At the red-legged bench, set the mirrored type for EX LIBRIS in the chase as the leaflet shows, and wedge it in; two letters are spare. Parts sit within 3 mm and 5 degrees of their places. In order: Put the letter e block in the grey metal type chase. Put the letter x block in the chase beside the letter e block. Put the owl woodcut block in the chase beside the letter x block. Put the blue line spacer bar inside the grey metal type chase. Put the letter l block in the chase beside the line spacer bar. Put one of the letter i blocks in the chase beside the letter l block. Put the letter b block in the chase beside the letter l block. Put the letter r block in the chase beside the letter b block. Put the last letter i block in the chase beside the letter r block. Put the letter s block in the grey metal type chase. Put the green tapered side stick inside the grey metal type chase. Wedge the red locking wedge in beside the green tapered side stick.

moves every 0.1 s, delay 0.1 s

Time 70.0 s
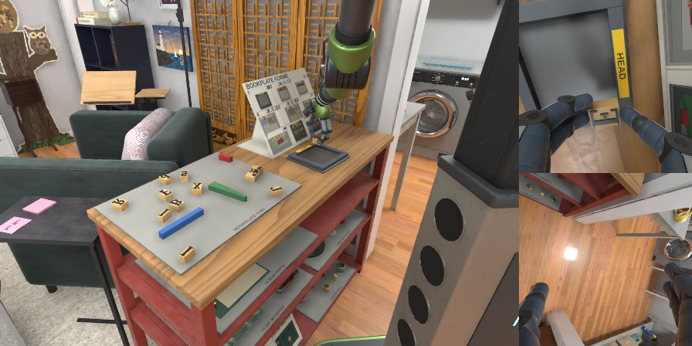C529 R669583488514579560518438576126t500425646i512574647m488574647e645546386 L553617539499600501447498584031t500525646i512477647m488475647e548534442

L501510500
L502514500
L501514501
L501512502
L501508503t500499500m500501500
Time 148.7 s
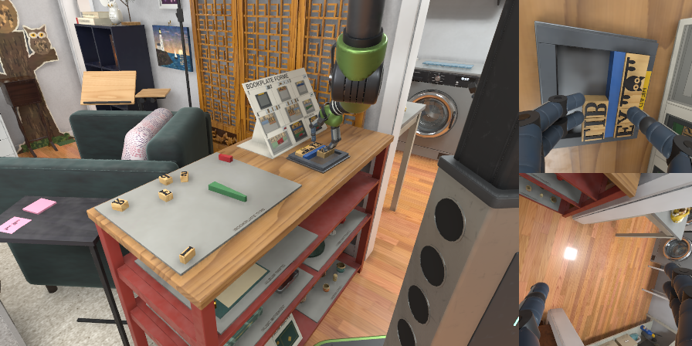C529 R670578488514579560518438577126t500425646i512574647m488574647e645541386 L553615521482597517429475566048t500533645i512469646m488468647e549538423

L427499463498492498500
L425499461498491498500
L424499461498491498500
L425500461498491498500
L425500460498491498500
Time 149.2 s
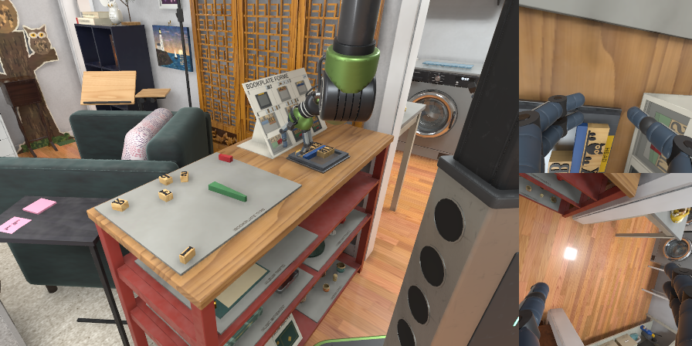C529 R669578488514579560518438576126t500425646i512574647m488574647e645541386 L524615506484598512421480558048t500533645i512468646m488468647e540542406

L425500461499491498500
L425499461499491498500
L425499461499491498500
L425499460498491498500
L425499461498491498500
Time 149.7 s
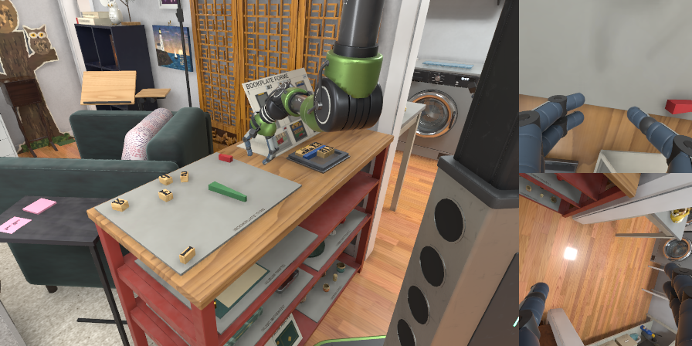C529 R669578488514579560518438576126t500425646i512574647m488574647e645541386 L493615490487599508414485548048t500533645i512468646m488468647e539542397

L424500461498491498500
L424500461499491498500
L424500461499491498500
L424499460499491498500
L424499460499491498500
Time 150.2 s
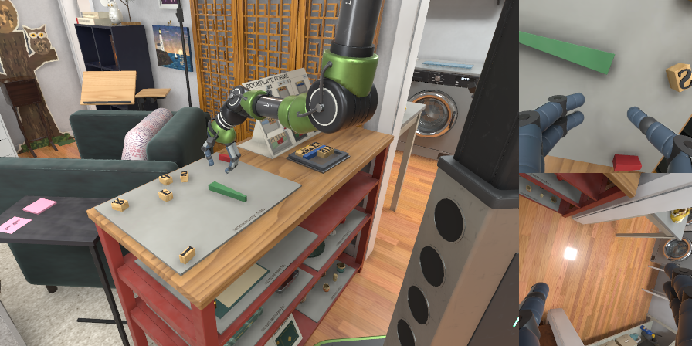C529 R669578488514579560518438577126t500425646i512574647m488574647e645541386 L463615474491599505408490537048t500533645i512468646m488468647e536542399

L424499460499491498500
L425499461499491498500
L425499461498491498500
L425499461498491498500
L427498462499491498500
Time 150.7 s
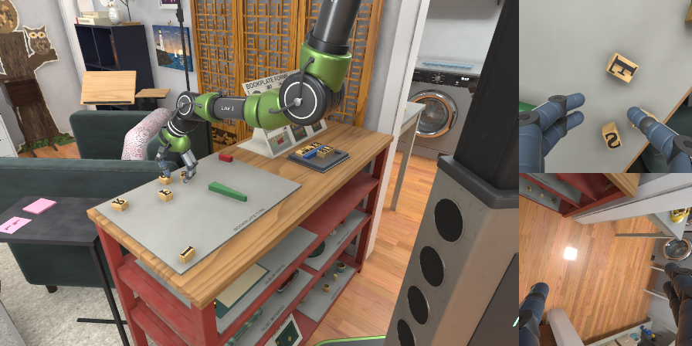C529 R669578488514579560518438576126t500425646i512574647m488574647e645541386 L432616458494600502403494525048t500533645i512468646m488468647e522540406

L430498463499492498500
L438498467499493498500
L448498472499494498500
L461498478500495499500
L472498484500496500500
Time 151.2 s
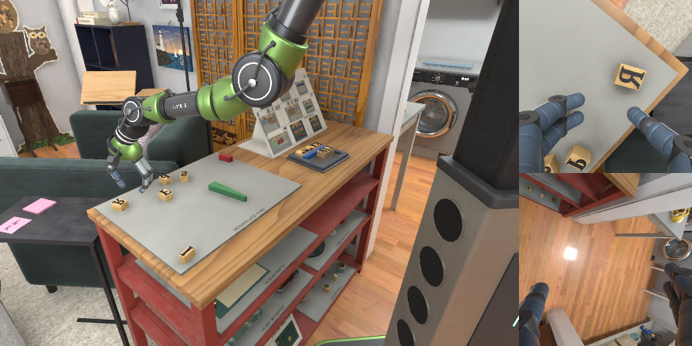C529 R669578488514579560518438576126t500425646i512574647m488574647e645541386 L404616444498600501401498515048t500533645i512468646m488468647e499532410

L484498490
hold
hold
hold
hold
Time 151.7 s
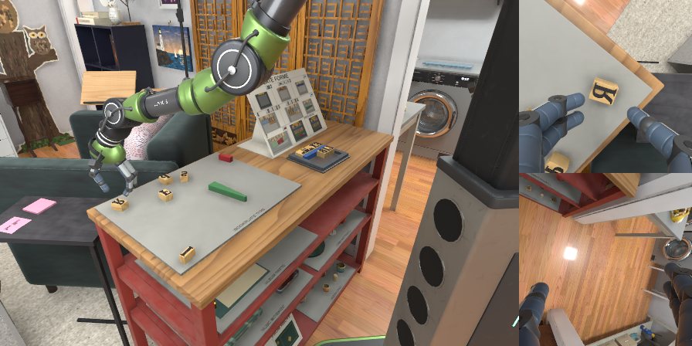C529 R669578488514579560518438576126t500425646i512574647m488574647e645541386 L397615440498600500401498511048t500533645i512468646m488468647e491527411

hold
hold
L502499499
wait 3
L503504499
L504509499
L503514499
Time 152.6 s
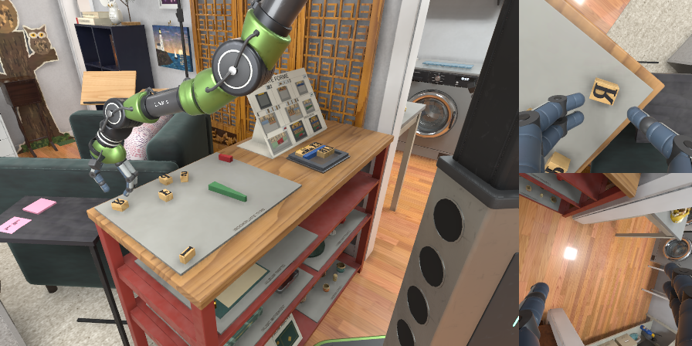C529 R669578488514579560518438576126t500425646i512574647m488574647e645541386 L397616440498600500401498511048t500533645i512468646m488468647e491528411

L502516499
L501516499
L501514499t500497500i500504500m500504500
L501510499t500496500i500505500m500505500
L501506499t500496500m500505500
